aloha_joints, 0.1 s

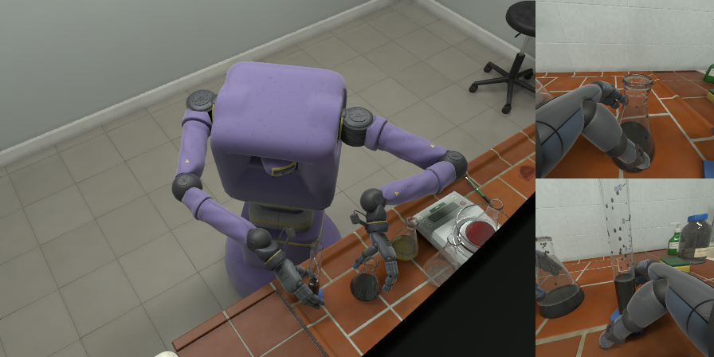R joints 94 -1 -86 65 -121 24 -103, 634 202 38, -7 77 -63, 94 26 21, 83, tips 17 -11 104, 26 92 107, 7 92 107. L joints 101 73 -84 128 36 -78 130, 585 347 70, 60 -31 -74, -54 -84 -9, 83, tips 17 11 104, 26 -92 106, 7 -92 106. Torso joints 214. Camera 1330 244 1291, -64 -15 -75, -20 98 -3
[1.757, 1.267, -1.466, 2.227, 0.632, -1.358, 2.268, 1.00, 0.017, 0.011, 0.104, 0.026, -0.092, 0.106, 0.007, -0.092, 0.106, 1.648, -0.014, -1.503, 1.139, -2.104, 0.420, -1.801, 1.00, 0.017, -0.011, 0.104, 0.026, 0.092, 0.107, 0.007, 0.092, 0.107, 0.214]

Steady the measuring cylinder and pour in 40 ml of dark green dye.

[1.773, 1.276, -1.450, 2.235, 0.659, -1.371, 2.251, 1.00, 0.017, 0.011, 0.104, 0.026, -0.092, 0.106, 0.007, -0.092, 0.106, 1.658, 0.007, -1.502, 1.157, -2.084, 0.423, -1.812, 1.00, 0.017, -0.010, 0.104, 0.026, 0.092, 0.107, 0.007, 0.092, 0.106, 0.214]
